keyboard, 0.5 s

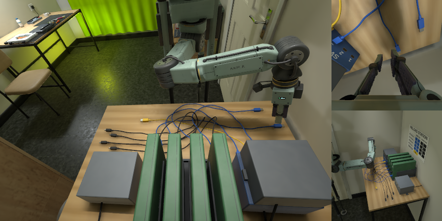R 361 484 366, 22 97 -13, 50 0 87, 21. Camera 592, -8 74 67, 99 11 0

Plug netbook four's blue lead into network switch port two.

> d26 w21 q19 x1
